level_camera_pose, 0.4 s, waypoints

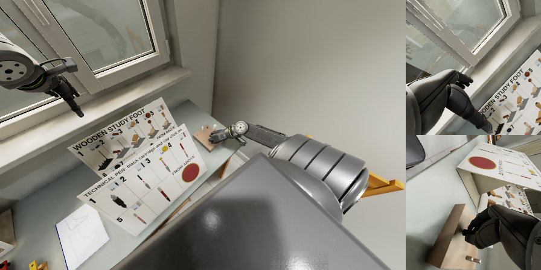R 65 657 422, -25 83 51, -90 0 -44, 8, tips 13 29 104, 18 50 105, 4 49 105, -10 34 96, -18 36 87. L -362 269 296, 0 100 0, 59 0 -81, 81, tips 13 10 103, 18 -89 104, 3 -90 105, -11 -90 102, -24 -88 86. Base. Head -36 55. Camera 711, 0 82 57, 100 0 0
R516664355475583551410500456008t500500500i500500500m500500500r500500500l500500500 L409567324500600500559500419081t500500500i500500500m500500500r500500500l500500500 B500500500 E500500

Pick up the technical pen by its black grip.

R516657355475583551410500456000t500510497i500494498m500496498r501498499l501498497
